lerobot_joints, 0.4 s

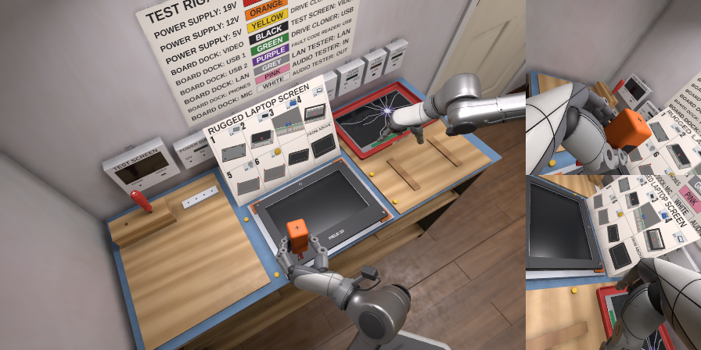R joints 95 70 -106 103 93 -33 6, 696 -282 946, 0 -13 -99, 70 71 -10, 71, tips 9 -10 133, 16 107 136, 6 47 80, -11 43 72. L joints 17 10 -37 136 -48 -97 120, 551 174 1032, 91 -27 -31, -28 -96 1, 36, tips 14 -22 134, 24 -74 135, 7 -74 135, -12 -74 131. Torso joints 680. Base. Camera 339 298 1726, 51 -17 -85, -46 -88 -10
{"right_j1.pos": 95.2, "right_j2.pos": 69.6, "right_j3.pos": -106.1, "right_j4.pos": 103.5, "right_j5.pos": 93.2, "right_j6.pos": -33.3, "right_j7.pos": 5.7, "right_grip.pos": 68, "right_thumb_x.pos": 8.8, "right_thumb_y.pos": -9.7, "right_thumb_z.pos": 133.1, "right_index_x.pos": 16.5, "right_index_y.pos": 107.3, "right_index_z.pos": 135.7, "right_middle_x.pos": 6.4, "right_middle_y.pos": 47.1, "right_middle_z.pos": 80.1, "right_ring_x.pos": -10.6, "right_ring_y.pos": 43.4, "right_ring_z.pos": 71.5, "left_j1.pos": 16.7, "left_j2.pos": 9.7, "left_j3.pos": -37.2, "left_j4.pos": 136.0, "left_j5.pos": -47.6, "left_j6.pos": -96.9, "left_j7.pos": 120.1, "left_grip.pos": 34, "left_thumb_x.pos": 13.9, "left_thumb_y.pos": -21.9, "left_thumb_z.pos": 134.0, "left_index_x.pos": 24.2, "left_index_y.pos": -73.6, "left_index_z.pos": 135.0, "left_middle_x.pos": 6.6, "left_middle_y.pos": -74.1, "left_middle_z.pos": 134.7, "left_ring_x.pos": -11.8, "left_ring_y.pos": -73.9, "left_ring_z.pos": 131.4, "t1.pos": 679.6, "forward.pos": 0.0, "left.pos": 0.0, "turn_left.pos": 0.0}

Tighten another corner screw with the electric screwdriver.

{"right_j1.pos": 94.5, "right_j2.pos": 71.3, "right_j3.pos": -107.6, "right_j4.pos": 103.0, "right_j5.pos": 88.4, "right_j6.pos": -32.4, "right_j7.pos": 11.5, "right_grip.pos": 68, "right_thumb_x.pos": 8.9, "right_thumb_y.pos": -9.9, "right_thumb_z.pos": 133.4, "right_index_x.pos": 16.5, "right_index_y.pos": 111.8, "right_index_z.pos": 134.0, "right_middle_x.pos": 6.5, "right_middle_y.pos": 47.1, "right_middle_z.pos": 80.2, "right_ring_x.pos": -10.6, "right_ring_y.pos": 43.4, "right_ring_z.pos": 71.6, "left_j1.pos": 19.6, "left_j2.pos": 6.1, "left_j3.pos": -44.0, "left_j4.pos": 134.2, "left_j5.pos": -44.5, "left_j6.pos": -94.4, "left_j7.pos": 119.6, "left_grip.pos": 20, "left_thumb_x.pos": 19.3, "left_thumb_y.pos": -67.0, "left_thumb_z.pos": 116.4, "left_index_x.pos": 22.2, "left_index_y.pos": -48.9, "left_index_z.pos": 126.6, "left_middle_x.pos": 5.6, "left_middle_y.pos": -62.6, "left_middle_z.pos": 131.2, "left_ring_x.pos": -10.8, "left_ring_y.pos": -66.9, "left_ring_z.pos": 129.5, "t1.pos": 680.3, "forward.pos": -0.1, "left.pos": 0.1, "turn_left.pos": 0.0}
